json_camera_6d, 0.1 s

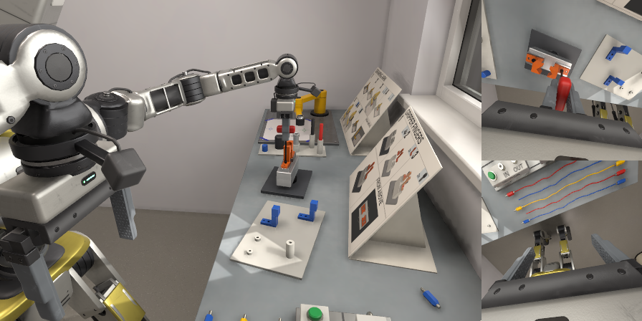R -158 110 362, 4 90 43, -30 43 -85, 110. L 139 -78 1037, 5 90 44, -20 44 -88, 17. Base. Camera 577, -4 -90 -43
{"right": {"position": [-0.158, 0.110, 0.362], "rotation": [0.953, 0.094, -0.288, -0.300, 0.425, -0.854], "gripper": 0.110}, "left": {"position": [0.139, -0.078, 1.037], "rotation": [0.978, 0.048, -0.203, -0.203, 0.435, -0.877], "gripper": 0.017}, "base": [0.000, 0.000, 0.000]}

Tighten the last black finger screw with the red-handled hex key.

{"right": {"position": [-0.158, 0.109, 0.362], "rotation": [0.953, 0.094, -0.288, -0.299, 0.425, -0.854], "gripper": 0.110}, "left": {"position": [0.140, -0.077, 1.037], "rotation": [0.783, 0.243, -0.573, -0.621, 0.362, -0.695], "gripper": 0.000}, "base": [0.000, 0.000, 0.000]}
